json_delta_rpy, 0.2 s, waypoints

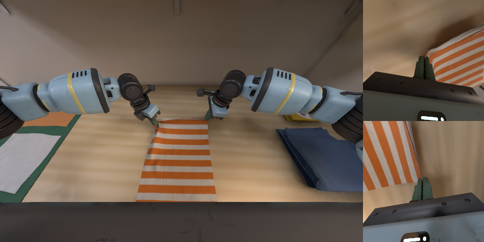R 558 -122 867, 14 22 -97, 99 1 14, 2. L 535 125 858, 5 -21 -98, -58 -81 14, 3. Base. Head 0 52. Camera 190 0 1303, 62 0 -78, 0 -100 0

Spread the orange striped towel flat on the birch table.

{"right": {"position": {"x": -0.1, "y": -0.1, "z": 0.1}}, "left": {"position": {"x": -0.4, "y": 0.3, "z": 0.1}}, "base": {"forward": 0.1, "left": 0.0, "turn_left": 0.0}}
